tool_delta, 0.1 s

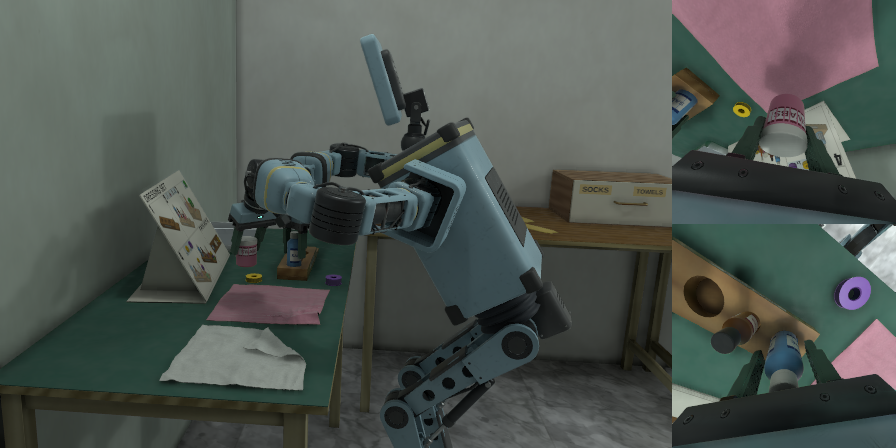R -103 463 1673, 0 100 0, 66 0 -75, 56. L -211 397 1462, -26 92 30, -75 0 -66, 52. Base. Camera 1316, 1 22 98, 100 -3 0

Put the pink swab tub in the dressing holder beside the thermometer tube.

R500500477 L499498500500500500491 B500500500
